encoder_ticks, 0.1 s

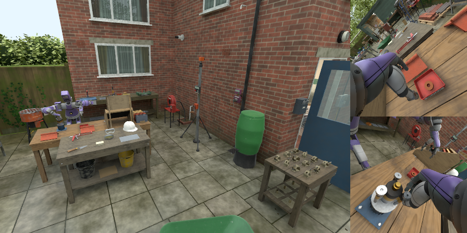R joints 128 39 -85 72 126 -86 -69, 556 -138 977, 0 1 -100, -24 97 1, 21, tips 16 29 125, 24 65 126, 6 65 125, -10 40 66. L joints 140 66 -89 127 69 -84 60, 495 231 1004, 3 9 -100, -100 -1 -3, 49, tips 15 -3 124, 15 -90 125, 6 -44 74, -10 -40 66. Torso joints 334. Base. Camera 4045 544 2097, -85 40 -34, 42 91 1
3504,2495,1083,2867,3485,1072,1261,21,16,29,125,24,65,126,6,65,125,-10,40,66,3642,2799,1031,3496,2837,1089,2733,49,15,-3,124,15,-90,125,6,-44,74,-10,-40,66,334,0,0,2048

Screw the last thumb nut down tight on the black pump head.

3503,2492,1082,2864,3486,1069,1261,4,16,43,121,23,60,124,6,59,123,-10,40,63,3642,2800,1031,3496,2837,1089,2733,49,15,-3,124,15,-91,125,6,-44,74,-10,-40,66,334,0,0,2048
